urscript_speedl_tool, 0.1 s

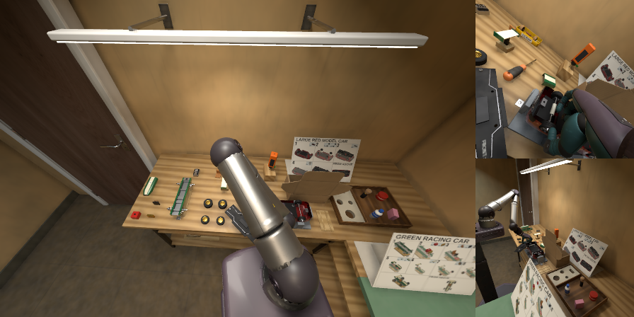R 176 811 352, 0 100 0, 9 0 100, 21, tips 16 22 106, 17 72 108, 7 44 74, -10 41 65, -21 39 59. Base. Camera 927, 0 73 68, 100 0 0

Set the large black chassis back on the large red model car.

speedl(in_tool([0.175, -0.006, -0.012, 0.01, 0.00, 0.71]), a=5)
rq_move(200)
set_thumb([0.000, 0.000, 0.000])
set_index([0.000, 0.000, 0.000])
set_middle([0.000, 0.000, 0.000])
set_ring([0.000, 0.000, 0.000])
set_little([0.000, 0.000, 0.000])
set_base([0.000, 0.000, 0.00])
